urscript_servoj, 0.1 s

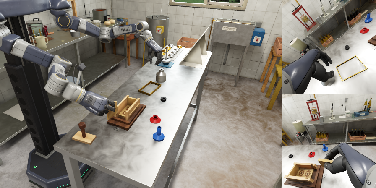R joints -26 59 72 77 -2 -83 -16, 648 -164 171, 13 69 -72, 98 -18 0, 5, tips 15 35 124, 24 55 126, 7 56 125, -10 43 56, -22 42 51. L joints 52 66 -56 62 63 -69 -9, 635 380 170, 0 -9 -100, -99 14 -1, 23, tips 15 -28 124, 24 -66 125, 6 -66 125, -10 -40 66, -21 -39 59. Torso joints 656. Base. Camera 1056 -748 669, -35 78 -53, 91 42 1
servoj([-0.4533, 1.0343, 1.2536, 1.3407, -0.0433, -1.4490, -0.2875]) # right
rq_move(241) # right
set_thumb([0.015, 0.035, 0.124]) # right
set_index([0.024, 0.055, 0.126]) # right
set_middle([0.007, 0.056, 0.125]) # right
set_ring([-0.010, 0.043, 0.056]) # right
set_little([-0.022, 0.042, 0.051]) # right
servoj([0.9073, 1.1562, -0.9819, 1.0864, 1.1001, -1.1964, -0.1585]) # left
rq_move(194) # left
set_thumb([0.015, -0.028, 0.124]) # left
set_index([0.024, -0.066, 0.125]) # left
set_middle([0.006, -0.066, 0.125]) # left
set_ring([-0.010, -0.040, 0.066]) # left
set_little([-0.021, -0.039, 0.059]) # left
set_torso([0.656])
set_base([0.000, 0.000, 0.0000])

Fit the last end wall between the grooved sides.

servoj([-0.5828, 1.0005, 1.2876, 1.4483, -0.0815, -1.3359, -0.1651]) # right
rq_move(255) # right
set_thumb([0.016, 0.048, 0.120]) # right
set_index([0.022, 0.048, 0.123]) # right
set_middle([0.006, 0.050, 0.122]) # right
set_ring([-0.011, 0.044, 0.055]) # right
servoj([0.9077, 1.1566, -0.9816, 1.0887, 1.0996, -1.1975, -0.1560]) # left
rq_move(193) # left
set_base([0.000, 0.000, 0.0007])
